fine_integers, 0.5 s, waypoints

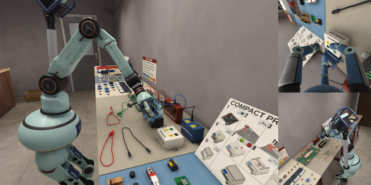R 487 -301 133, 27 -73 -63, 50 67 -55, 32, tips 0 -24 147, 21 12 147, -21 12 147. Base. Camera 236 -915 499, 25 91 -33, 96 -27 -1
48663,-30109,13348,5196,24236,-9964,3238,0,-2406,14690,2074,1212,14668,-2131,1204,14692,0,0,0

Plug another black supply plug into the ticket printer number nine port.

42888,-31006,9961,-2723,26737,-11092,3317,0,-2390,14686,2110,1224,14696,-2127,1191,14697,5,18,0
